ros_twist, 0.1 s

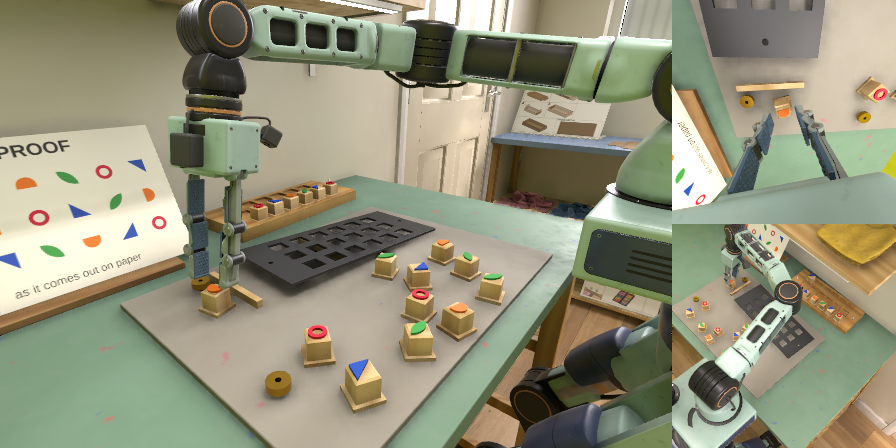R 444 449 73, -3 16 -99, -98 -22 0, 41. Base. Camera 27 672 301, 63 -69 -36, -74 -67 0

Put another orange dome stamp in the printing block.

twist: {linear: {x: 0.005, y: -0.003, z: -0.036}, angular: {x: 0.00, y: 0.00, z: 0.00}}
gripper: {position: 0.041}
cmd_vel: {linear: {x: 0.000, y: 0.000}, angular: {z: 0.00}}
